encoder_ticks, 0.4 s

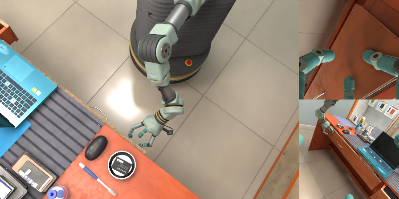R joints 49 34 -6 108 -92 96 -146, 452 -125 401, 2 99 -12, 100 -2 -2, 142, tips 0 -82 147, 71 41 147, -71 41 147. L joints 108 46 132 95 111 70 -86, 341 724 46, 62 34 -71, -27 94 22, 50, tips 0 32 146, 29 -17 147, -29 -17 147. Torso joints 195. Camera 437 941 1321, -13 -29 -95, -99 14 9
2603,2434,1976,3281,997,3143,385,142,0,-82,147,71,41,147,-71,41,147,3272,2573,3555,3125,3310,2842,1070,50,0,32,146,29,-17,147,-29,-17,147,195

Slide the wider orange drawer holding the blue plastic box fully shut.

2603,2433,1975,3282,997,3142,386,142,0,-82,147,71,41,147,-71,41,147,3276,2576,3554,3138,3305,2860,1047,58,0,43,149,29,-17,147,-29,-16,147,195
